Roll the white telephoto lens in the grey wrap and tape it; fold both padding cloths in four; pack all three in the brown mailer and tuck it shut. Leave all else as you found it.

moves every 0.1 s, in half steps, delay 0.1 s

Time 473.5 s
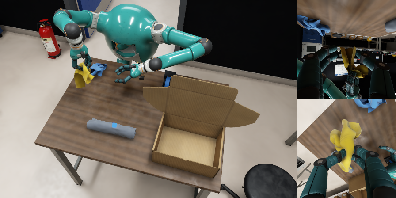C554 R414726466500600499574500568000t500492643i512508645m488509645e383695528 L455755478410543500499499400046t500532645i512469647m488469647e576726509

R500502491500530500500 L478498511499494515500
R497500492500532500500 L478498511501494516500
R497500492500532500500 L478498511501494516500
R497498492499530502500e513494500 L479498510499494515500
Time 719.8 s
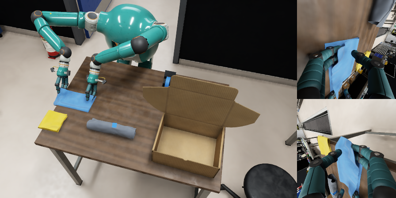C554 R363789479482570431517572568022t500480646i512519647m488519647e326727574 L409789466477569432487428432023t500521646i512481646m488480647e486711494

R506498523m500506501 L506500523
R506492528 L508496529
R505488530499500497500 L509490531m500501500
R503482529500500496500m500501500 L511484531503500499500m500502499
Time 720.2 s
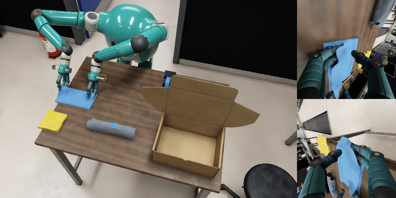C554 R364788485482570431517571568024t500480646i512519647m488523648e326727577 L411788471477569432487428431025t500521646i512477648m488479647e486710494

R499478529504500493500m500497499 L510478528507500499500i500501500
R498476526507500490500m500496499 L511474526509500500500i500505499e514474507
R494476524507498490500m500496499 L512470524509500500500i500506499
R492474520505498489500 L510470521507500499500
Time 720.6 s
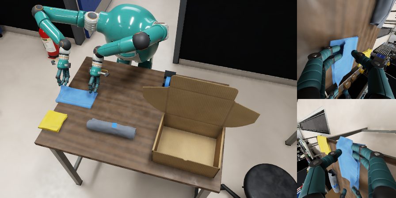C554 R364783491487573433521568570024t500480646i512519647m488521647e325725585 L413783477477573435487432428024t500521646i512477648m488481647e489705495

R491476518505500491500 L510472516507500499500
R492480512504500493500 L508476511505500498500
R494486508503500495500 L506482505
R495490504 L504490502503500499500
